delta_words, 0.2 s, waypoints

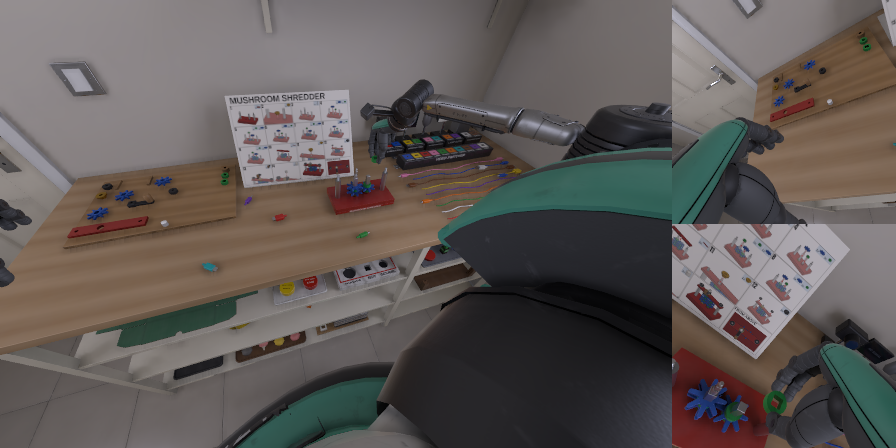R 134 368 625, -1 100 -1, -24 1 97, 19, tips 16 29 124, 24 64 126, 6 62 125, -10 43 56, -22 41 51. L -436 250 182, 0 100 0, 60 0 -80, 96, tips 15 12 123, 21 -106 124, 4 -106 125, -13 -107 122, -28 -104 102. Base. Head -37 46. Camera 529, 1 74 68, 100 -2 0

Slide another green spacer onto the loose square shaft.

R left 29 up 2 near 10 ccw 7 close 15t500508498i499495499m500498499r500500500l500500500 L right 0 B500500500 E500499
